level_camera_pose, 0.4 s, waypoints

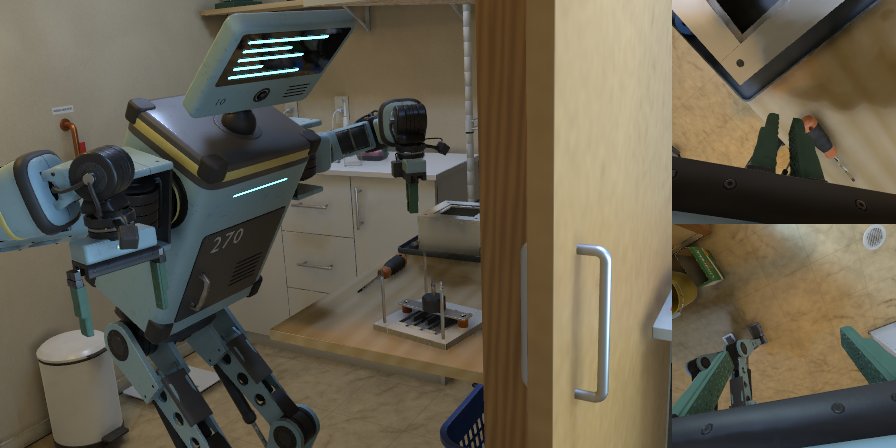R -333 370 973, 0 100 0, -70 0 -71, 110. L 153 412 1659, -1 100 0, 11 0 -99, 12. Base. Camera 542, -2 26 97, 100 7 0
R417592493500600500430500429110 L538603665499600500511500401012 B500500500

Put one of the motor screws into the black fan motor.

L544604684499600500455500411012
